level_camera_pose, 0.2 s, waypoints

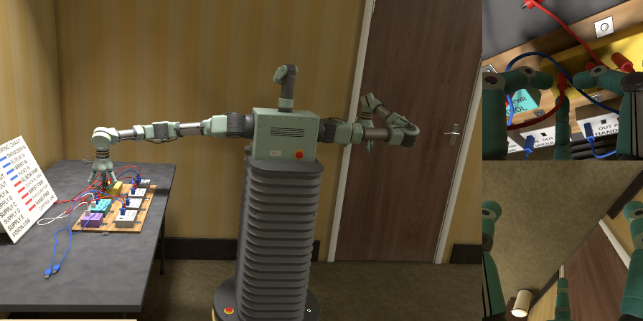R 666 445 1977, 0 100 0, -10 0 100, 142, tips 0 -82 147, 71 41 147, -71 41 147. L -581 647 1650, 0 100 0, -25 0 97, 26, tips 0 21 133, 18 -10 133, -18 -11 132. Base. Camera 719, 2 27 96, 100 -7 0
R667611744500600500490500600142t500500500i500500500m500500500 L355662663500600500475500597026t500500500i500500500m500500500 B500500500

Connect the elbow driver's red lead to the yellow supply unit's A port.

L355662663499600500475500597027t500502501
